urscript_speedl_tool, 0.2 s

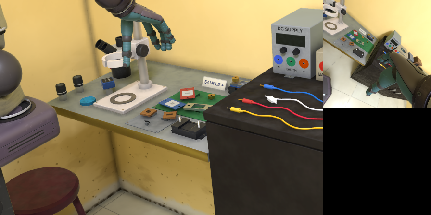R -94 401 1190, 0 100 0, 64 0 77, 96, tips 15 -12 123, 21 106 124, 4 106 125, -13 107 122, -28 104 102. Camera 742, -5 41 91, 99 13 0

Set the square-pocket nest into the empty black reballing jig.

speedl(in_tool([0.000, 0.000, 0.000, 0.00, 0.00, 0.00]), a=5)
rq_move(0)
set_thumb([0.000, 0.000, 0.000])
set_index([0.000, 0.000, 0.000])
set_middle([0.000, -0.010, 0.000])
set_ring([0.000, 0.000, 0.000])
set_little([0.000, 0.000, 0.000])
